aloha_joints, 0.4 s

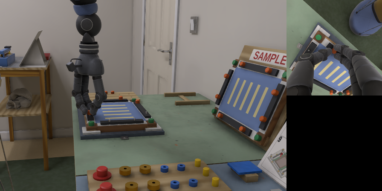R joints 117 38 -117 130 -69 9 40, 578 -163 70, 0 0 -100, -75 66 0, 4, tips 0 -18 176, 15 7 177, -15 9 178. Torso joints 623. Base. Camera 721 -1117 339, 3 97 -23, 100 -2 3
[2.034, 0.666, -2.047, 2.276, -1.210, 0.160, 0.706, 0.02, 0.000, -0.018, 0.176, 0.015, 0.007, 0.177, -0.015, 0.009, 0.178, 0.623, 0.000, 0.000, 0.000]

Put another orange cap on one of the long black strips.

[2.029, 0.665, -2.048, 2.275, -1.209, 0.155, 0.707, 0.00, 0.000, -0.016, 0.175, 0.015, 0.005, 0.177, -0.015, 0.007, 0.177, 0.623, 0.000, 0.000, 0.000]
